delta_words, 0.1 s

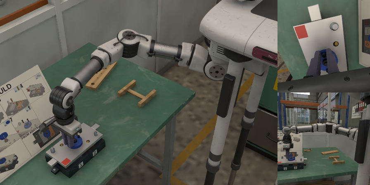R -262 1045 947, -1 100 0, -79 -1 61, 14. Base. Camera 1935, 0 64 76, 100 0 0

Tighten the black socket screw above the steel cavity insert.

R right 3 near 1 ccw 29 B500500500
